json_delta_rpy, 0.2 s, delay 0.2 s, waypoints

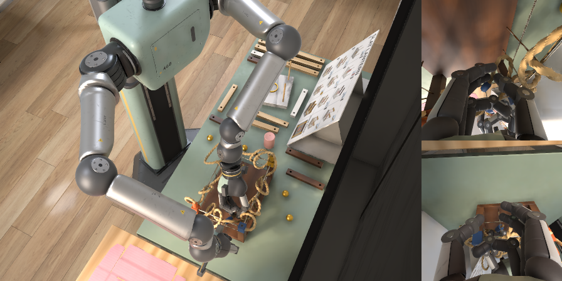R 575 -289 95, -13 38 -91, -94 -33 -1, 26, tips 0 -23 145, 23 24 147, 0 21 147, -23 -21 97. L 534 -187 79, 38 -33 -87, 92 27 30, 4, tips 0 12 146, 23 -1 142, 0 -9 146, -23 22 97. Base. Camera 928 -590 1442, -40 34 -85, 72 69 -6

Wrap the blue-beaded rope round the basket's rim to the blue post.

{"right": {"position": {"x": -0.6, "y": -0.1, "z": 1.0}, "grip": 0.22, "thumb": {"thumb_x": 0.0, "thumb_y": -0.2, "thumb_z": 0.1}, "index": {"index_x": 0.0, "index_y": 0.2, "index_z": -0.7}, "middle": {"middle_x": 0.0, "middle_y": -0.3, "middle_z": 0.2}, "ring": {"ring_x": 0.0, "ring_y": 0.0, "ring_z": 0.7}}, "left": {"position": {"x": 1.7, "y": 0.3, "z": 0.2}, "rotation": {"roll": -0.1, "pitch": -0.1, "yaw": 0.1}, "grip": 0.00, "thumb": {"thumb_x": 0.0, "thumb_y": -2.5, "thumb_z": -1.2}, "index": {"index_x": 0.0, "index_y": 0.2, "index_z": -0.1}, "middle": {"middle_x": 0.0, "middle_y": 5.2, "middle_z": -2.0}, "ring": {"ring_x": 0.0, "ring_y": 0.1, "ring_z": 1.1}}, "base": {"forward": -0.2, "left": 0.2, "turn_left": 0.0}}
